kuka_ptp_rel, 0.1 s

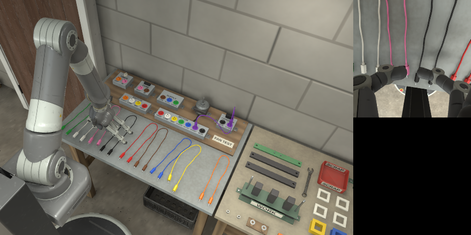R joints -17 36 -4 129 18 15 73, 465 107 76, 5 5 -100, 11 -99 -5, 17, tips 0 -21 158, 30 125 157, 0 19 160, -30 124 157. Torso joints 844. Base. Camera -219 -559 1289, 59 25 -77, 46 -89 6

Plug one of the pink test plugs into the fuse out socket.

PTP_REL {A1 -2.86, A2 2.06, A3 -1.42, A4 -0.83, A5 -0.63, A6 -0.80, A7 0.99}
GRIP(17.3)
